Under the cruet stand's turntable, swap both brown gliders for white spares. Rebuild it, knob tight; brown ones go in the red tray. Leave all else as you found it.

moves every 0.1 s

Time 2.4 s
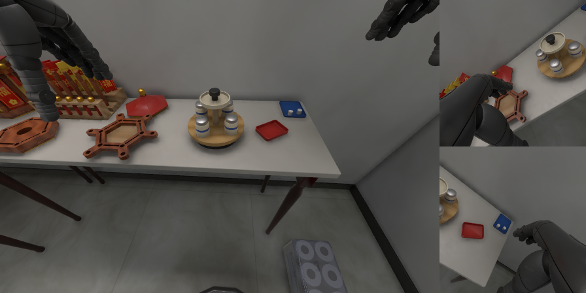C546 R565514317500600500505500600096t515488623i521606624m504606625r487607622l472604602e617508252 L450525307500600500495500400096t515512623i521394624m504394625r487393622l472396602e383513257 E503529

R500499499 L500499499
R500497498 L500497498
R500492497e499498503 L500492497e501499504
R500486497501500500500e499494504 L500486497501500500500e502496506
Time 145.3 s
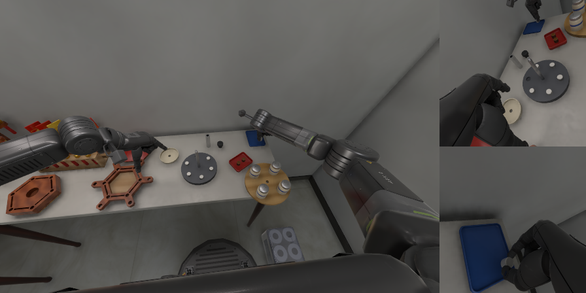C551 R556650393500600500561500580005t515531624i516559625m507544564r490541557l478541552e588585311 L443615332504600498444500417072t515512623i515394624m506456575r490460566l478461560e370558260 E494550

R482478493500484500500 L541514493497485495500e513511526
R474482491500482500500m500501499r500501499l500501499 L544516493497484494500
R470486490500482501500 L544517492497484493500
R469489489500482501500e502494502 L543516492498484493500
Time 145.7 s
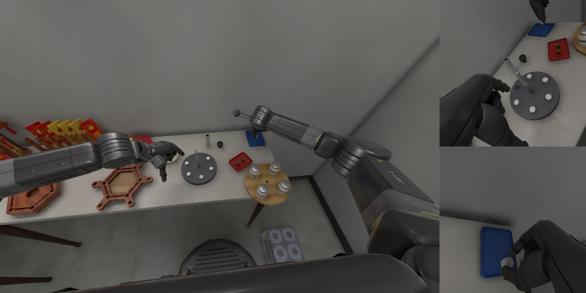C551 R545643390500600500539500592006t515531624i516559625m507545563r490542556l478542551e592583311 L462622329513599495464500407072t515512623i515394624m506456575r490460566l478461560e377565272 E494550

R467490488500481500500 L544516492498483493500
R467492488500482500500 L543516492498484493500
R467495488500482500500 L543517492499484493500
R467495489500481500500 L543518491500483493500e537536520
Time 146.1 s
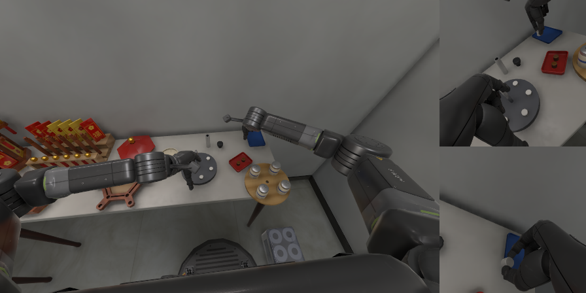C551 R531640385500600500511500599006t515531624i516559625m507545562r490542556l478542551e591582312 L481630326525597497487500401072t515512623i515394624m506456575r490460566l478461560e389580282 E494550

R468496489500482500500 L543518491500484493500e540535516
R467497488500482501500 L543519491500484493500e543537511
R466498488500482501500 L542519492500484493500e545538506
R467499488500482500500 L539519492501485493500e543535502
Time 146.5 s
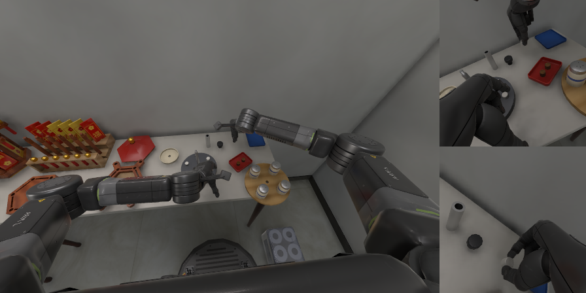C551 R516639380500600500484500599006t515531624i516559625m507545562r490542556l478542551e587581313 L500638323535594504512500401072t515512623i515394624m506456575r490460566l478461560e407596287 E494550

R467499488500482500500 L534518492502487494500e539530498
R467500488500481500500 L526516494501489496500e531523496
R467501489500482500500 L516513496501492497500e521515495
R467501489500482500500 L508508497501496498500
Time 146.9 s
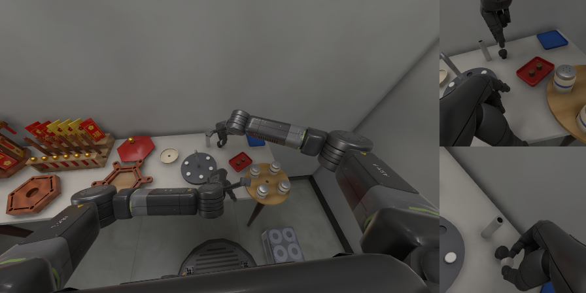C551 R502639375500600500458500591006t515531624i516559625m507545562r490542556l478542551e582581315 L512645322540591512528500404072t515512623i515394624m506456575r490460566l478461560e421606286 E494550

R466502488500482501500 L502504498
R467504489500482501500
R467505488500482500500 L500499499500500500500
R468506489500482500500e479498506
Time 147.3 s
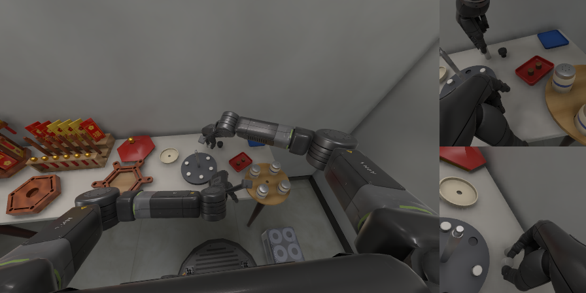C551 R488641370500600500435500576006t515531624i516559625m507545562r490542556l478542551e574582317 L513647321540591513529500404072t515512623i515394624m506456575r490460566l478461560e422607286 E494550

R467509489500481500500
R471511490500482500500
R475513491500484501500
R483513493501488501500
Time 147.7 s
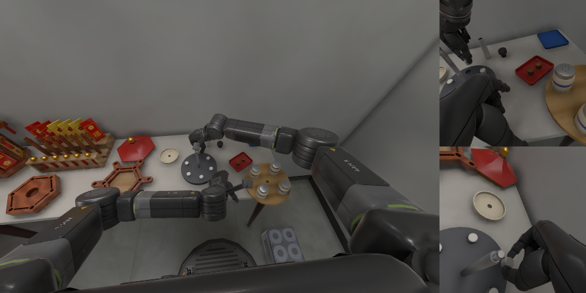C551 R475646366500600500417500556006t515531624i516559625m507545562r490542556l478542551e564583319 L513646321540591513529500404072t515512623i515394624m506456575r490460566l478461560e422607286 E494550

R491511496501492500500
R497508498500495500500
hold
hold
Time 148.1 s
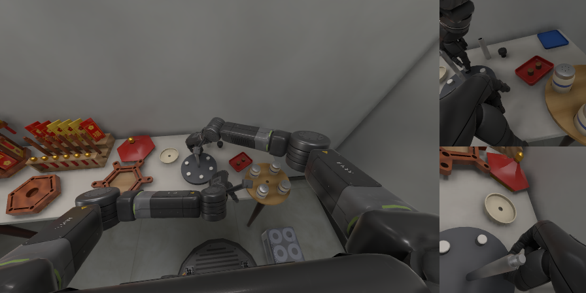C551 R473650365500600500412500548006t515531624i516559625m507545562r490542556l478542551e561584318 L513646321540591513529500404072t515512623i515394624m506456575r490460566l478461560e422607286 E494550

hold
hold
Rt502511497i502490497r500501500
hold
L499499499
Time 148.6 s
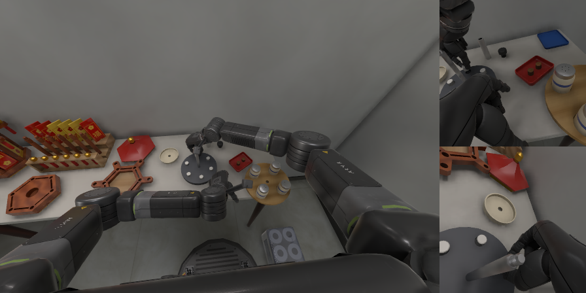C551 R473650365500600500413500548006t516531624i516559625m507545562r490543556l478542551e561584318 L513646321540591513529500404072t515512623i515394624m506456575r490460566l478461560e422607286 E494550

hold
hold
hold
R500503499
R499507499
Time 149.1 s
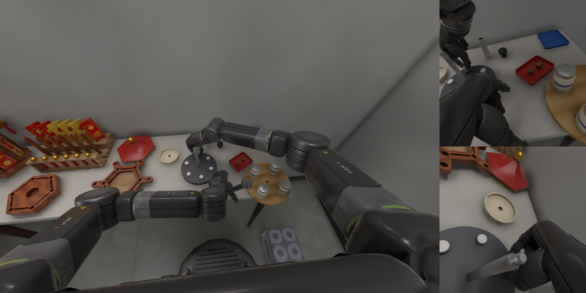C551 R473651365500600500413500549006t516531624i516559625m507545562r490543556l478542551e561585318 L513646321540591513529500404072t515512623i515394624m506456575r490460566l478461560e422607286 E494550

R499508499
R500506499
R500503499
hold
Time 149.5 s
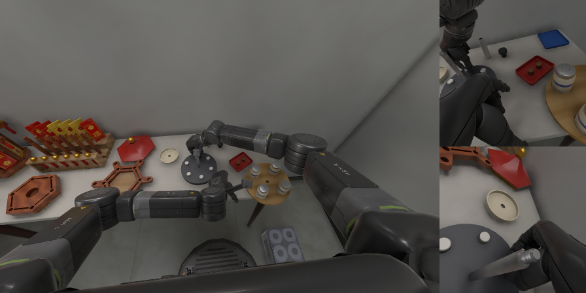C551 R473654365500600500413500548006t516531624i516559625m507545562r490543556l478542551e560586317 L513646321540591513529500404072t515512623i515394624m506456575r490460566l478461560e422607286 E494550

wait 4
R499498499
hold
hold
hold
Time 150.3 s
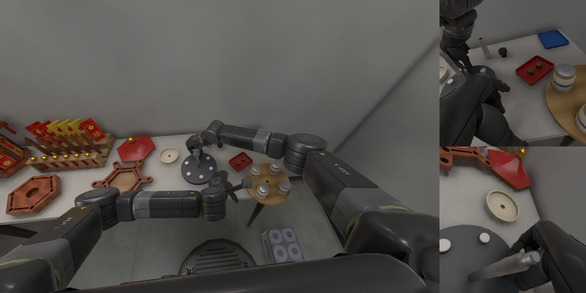C551 R472654365500600500413500549006t516531624i516559625m507545562r490543556l478542551e560586317 L513646321540591513529500404072t515512623i515394624m506456575r490460566l478461560e422607286 E494550

R500500499
Rt501509498i500493498
Rt500503499i500497499
Rt500499500i500501500
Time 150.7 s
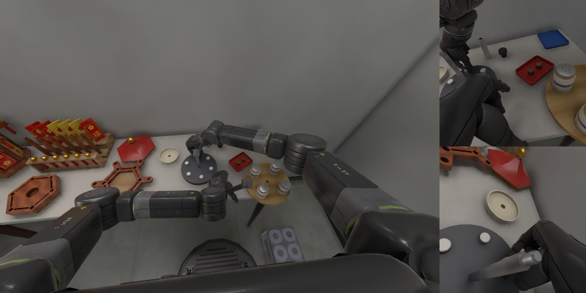C551 R472654365500600500413500548006t516531624i516559625m507545562r490543556l478542551e560586317 L513646321540591513529500404072t515512623i515394624m506456575r490460566l478461560e422607286 E494550

Rt500498500
Rt500498500i500502500
Rt500498500i500502500
Rt500495500i500507500m500500502r500499501l500499501
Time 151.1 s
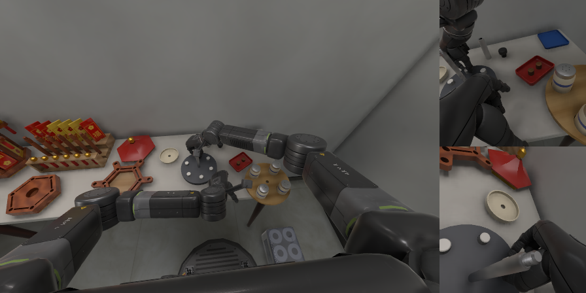C551 R472654365500600500413500548010t516528624i516562626m507545562r490543556l478542551e560586317 L513646321540591513529500404072t515512623i515394624m506456575r490460566l478461560e422607286 E494550

Rt500495500i500508500r500498504
Rt499497500i499506500m500498507r500499503l501498505
Ri499503500m499498508r500499507l501499504
Rm499499507r500499505l501498504
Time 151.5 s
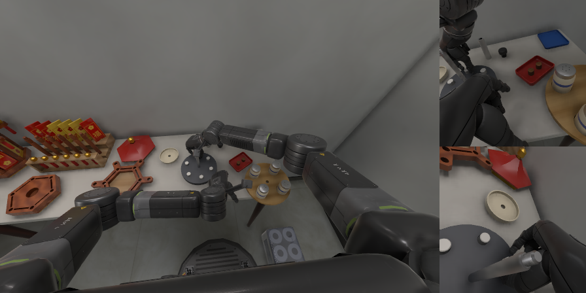C551 R472654365500600500413500548017t515524624i515569626m507543569r490541561l479540555e560586317 L513646321540591513529500404072t515512623i515394624m506456575r490460566l478461560e422607286 E494550

Rm500500502r500499505l501498503
Rm500500502l501499503
Rm500500502r500500502l500500502
hold
R500497499t500497500i500503500m500501502l500501501 L501500500
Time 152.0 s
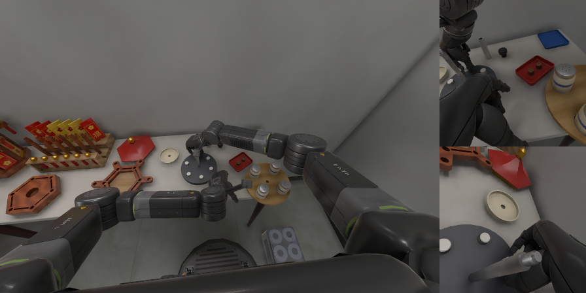C551 R472654365500600500413500548017t515524624i515570626m506543573r490540566l479538559e560586317 L513646321540591513529500404072t515512623i515394624m506456575r490460566l478461560e422607286 E494550

R501490499499501500500t500491500i500508500 L507502500
R503481499499503501500t500486500i500513500 L516505500
R511476497498504501500t500483500i500516500e518487504 L524510501500501500500
R523474495497506502500t500482500i500517500 L527513502
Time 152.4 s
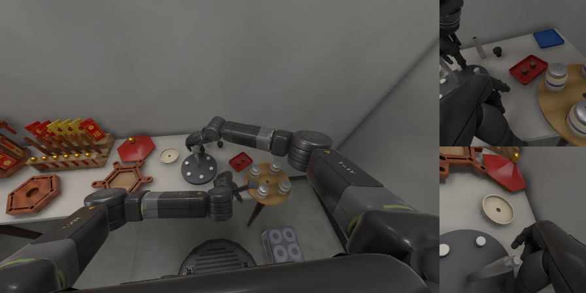C551 R474648365499600498414500552037t515511624i515583626m506544574r490540566l479539559e564583318 L519649322540591512529500404072t515512623i515394624m506456575r490460566l478461560e428609286 E494550

R536473492496508502500t500482500i500517499 L521513501500501500500
R545475489496509503500t500483499i500517498 L513511500e511501501
R550478488496509503500 L506506499e505499501
R552481487496509503500
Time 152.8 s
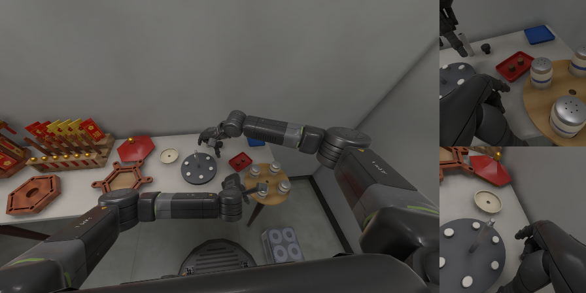C551 R492637361494600494422499562070t515489623i515605624m506544574r490540566l479539559e584579316 L525654323540591512528500404072t515512623i515394624m506456575r490460566l478461560e434610286 E494550

R553485486495509503500
R554487487495509503500
R554489487496509503500
R554491486496509504500e545488468 L499499500
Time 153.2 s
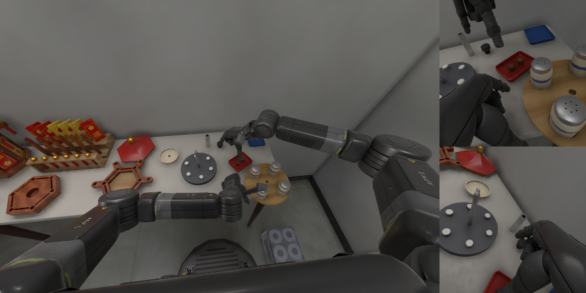C551 R515632356488599489431500573071t515488623i515605624m506544574r490540566l479539559e606576305 L525654323540591512528500404072t515512623i515394624m506456575r490460566l478461560e434610286 E494550

R553493486496509504500e542485466
R553495487496509504500e538485464
R554497486496509504500
R555499486497509504500
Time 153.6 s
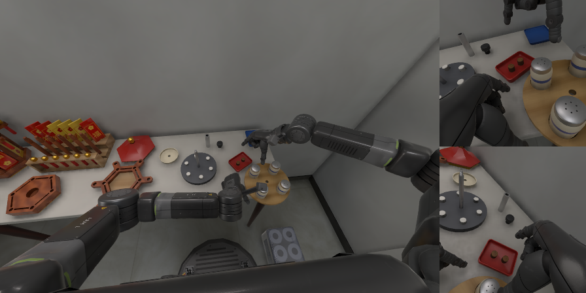C551 R538630350479597486442500581071t515488623i515605624m506544574r490540566l479539559e623569289 L525654323540591512528500404072t515512623i515394624m506456575r490460566l478461560e433610286 E494550

R555502487497509504500
R553506487497509504500
R553511487497510504500
R552515487497510504500
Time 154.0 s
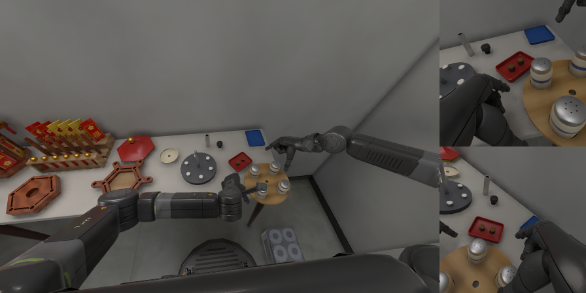C551 R562632345471595485454500589071t515488623i515605624m506544574r490540566l479539559e633563272 L524654323540591512528500404072t515512623i515394624m506456575r490460566l478461560e433610287 E494550

R547522488498509504500
R543529489498509504500
R532534492498508504500
R521535495499507504500
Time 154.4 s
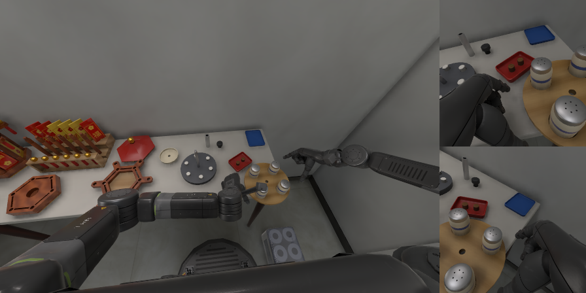C551 R580644341463592487467500594071t515488623i515605624m506544574r490540566l479539559e635561264 L524654323540591512528500404072t515512623i515394624m506456575r490460566l478461560e433610287 E494550

R510530497499505503500
R504521498499504502500
R500510499
hold
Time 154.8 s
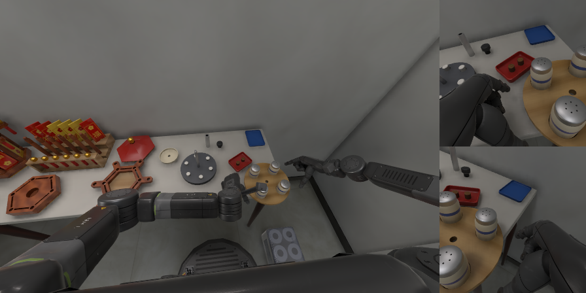C551 R583654340459590488472500596071t515488623i515605624m506544574r490540566l479539559e634565265 L524654323540591512528500404072t515512623i515394624m506456575r490460566l478461560e433610287 E494550

hold
hold
R499499500
hold
L499499500
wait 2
R493504499 L504504502
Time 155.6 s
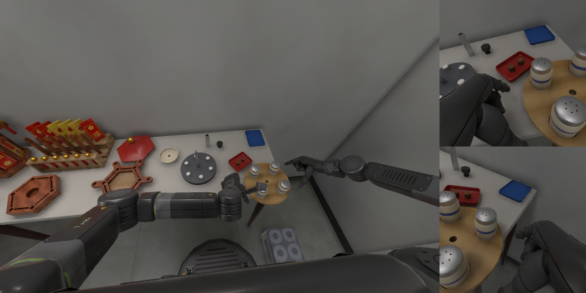C551 R583654340459590488472500596071t515488623i515605624m506544574r490540566l479539559e634565265 L524654323540591512528500404072t515512623i515394624m506456575r490460566l478461560e433610287 E494550

R488509498 L510510504
R487511498 L513511504
R488509498 L512509504
R488505497 L512505504
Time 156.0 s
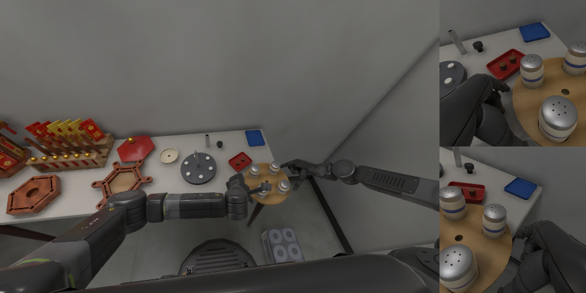C551 R578659339459590488472500596071t515488623i515605624m506544574r490540566l479539559e633568267 L530659325540591512528500404072t515512623i515394624m506456575r490460566l478461560e438611286 E494550

R486500497e499497505 L511501503
R487498497e499496506 L510499503
R488498497 L510499503
R488499496 L511498502
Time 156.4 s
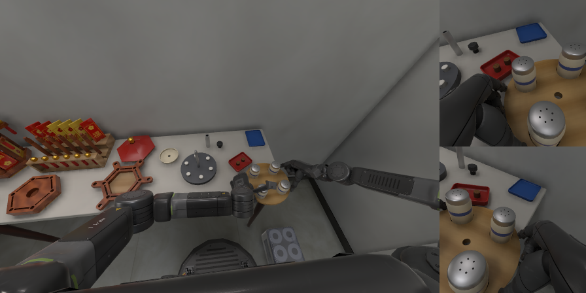C551 R575659338459591489473500596073t512487623i512607622m506544574r490540566l479539559e633567269 L534659327540591512529500404075t512514622i511392622m506456575r490460566l478461560e443612286 E494550

R487499495t502500500i504498501 L511498501i504503502
L510498500t505497501i507504502
R490500496t506502501i507496502 Lt507496502i508506503
Rt508503502i508496503 Lt510495503i509507504
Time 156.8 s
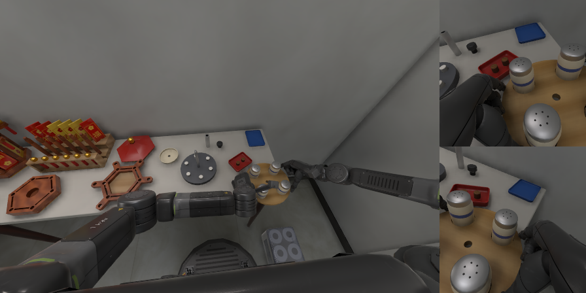C551 R574659338459591490474499597075t509485621i510607622m506544574r490540566l479539559e633566270 L535660327539591512530500404078t509516621i510390621m506456575r490460566l478461560e445612286 E494550

Rt509504502i509496503 Lt511494503i510508504
Rt511505502i510495503 Lt512492504i510509505
R490499496i511494503 Lt512491504i510511505
R490495496t512506503i511493504 L507492499t513491504i510511505e504496505
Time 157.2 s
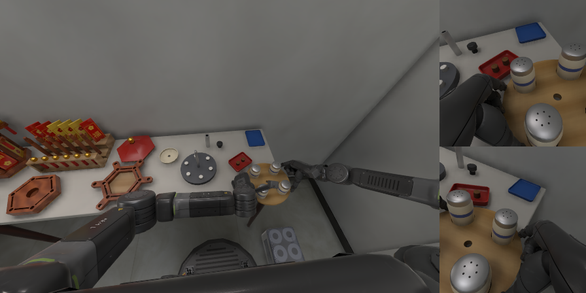C551 R574659338460591489474500597076t511485622i512609622m506544574r490540566l479539559e633566270 L534660327539591512530500405078t511516621i513390622m506456575r490460566l478461560e444612286 E494550

R489489496t513506503i511492504 L507486499t514490504i510512505e503494507
R487480497t514507503i511491504 L506477500t514489504i510513505
R484472497t514508503i510489505 L504469500t514488504i509513505
R478466498t515509503i510489505 L498463502501503498500t514487504i509514505
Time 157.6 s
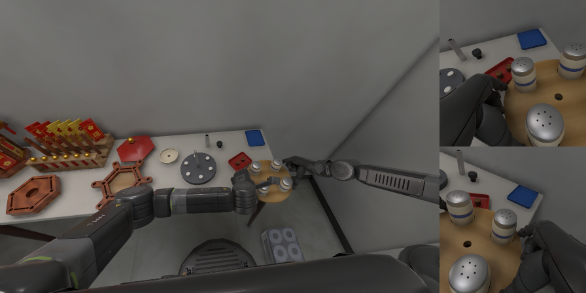C551 R573650338460591489474500597077t512485622i514610622m506544574r490540566l479539559e634562268 L533651327539591512530500404078t512516621i514391622m506456575r490460566l478461560e443609288 E494550

R471463500t515509503i510488505 L491459504t515486504e489486512
R464463502t515510503i510487505 L484459505i509515506e484484513
R458465503t515511504i510487505 L479461507t516484505i510515505e480485511
R454468504t515512504i510487505 L476465508t516483505i510516505e477486508
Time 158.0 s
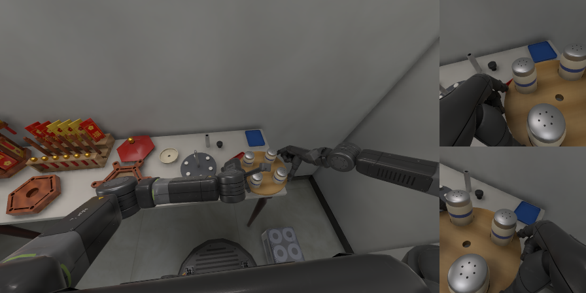C551 R563636340460591489474500597077t513483621i514608623m506544574r490540566l479539559e634559268 L522637330539591512529500404078t513518621i514394623m506456575r490460566l478461560e434604293 E494550

R452470505t516513504i510486505 L474468508i510515505e475486506
R450472505t517515505 L472470508t516479506e472485504
R449474505t517516505 L471473508t516478506i510514505e471485501
R447476505t517517505i510486505 L470474509t516477507e470484499
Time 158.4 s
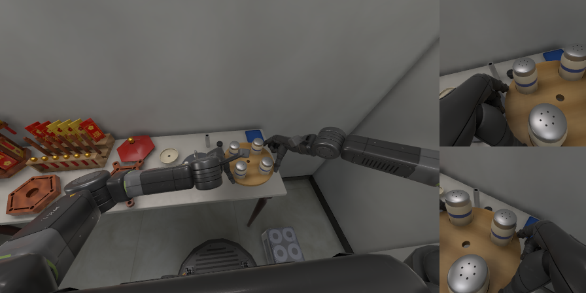C551 R547626345461591489474501597077t513484621i515607623m506544574r490540566l479539559e631561276 L506626333539591512529500404078t514518621i515393623m506456575r490460566l478461560e419598293 E494550

R447478504t518517505 L470476509t516476506e470484497
R447479504t519518505i511485505e480506535 L469478509t517476506i510516505e469484494
R446481504e476505537 L469480509t517476506e469484492
R445483504t518518505i510483506 L468482509t517475506i509519506e469484489
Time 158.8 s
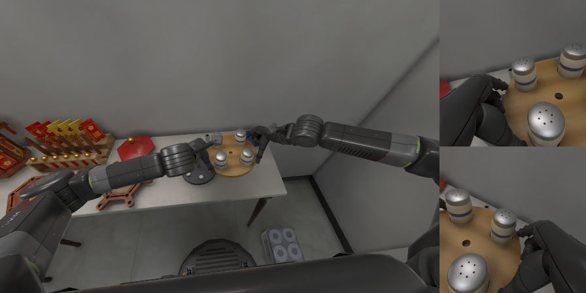C551 R530619349461591489474500597076t514485622i516609622m506544574r490540566l479539559e624563289 L489619337539591511529500404076t513514622i515390622m506456575r490460566l478461560e404591289 E494550

R444484504t518518505 L467483509t518476505
R444486504t519519505i509481506 L467484509t519476505i509522507
R444489503i509481506 L468487509
R445492502t519521505 L468491509t519475505i509523507
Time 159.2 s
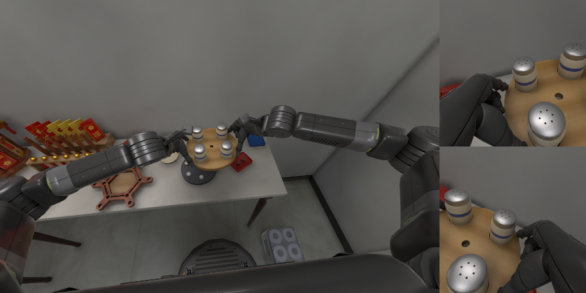C551 R514615353461591489475500597076t514485621i516607623m506544574r490540566l479539559e612566302 L473615341539591511529499404076t513514622i515391622m506456575r490460566l478461560e390584280 E494550

R447495502 L470495509e478486482
R454500500t519522505i508481505 L478499507t519474505i508524507
R462504499t519523505e471507518 L486503505t519473505
R473506496i508480506 L497506502t520472505i508524507
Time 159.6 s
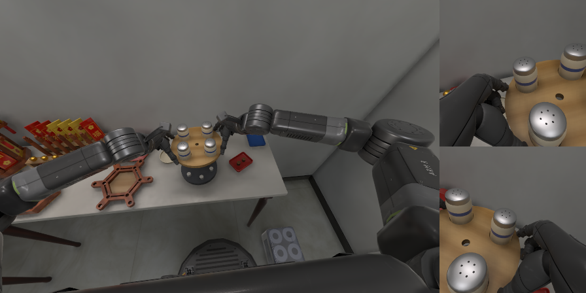C551 R499617356461591489474500597075t514485622i516608623m506544574r490540566l479539559e601568311 L458617345539591511529499404075t514515622i515392623m506456575r490460566l478461560e381579271 E494550

R481506495t519523505i508479506 L506506500
R486503493i508478506 L511502499t519472505i508525507
R487499493t520524505i508478506 Lt519471504
Rt521525505i508478506 L513496499i508524506
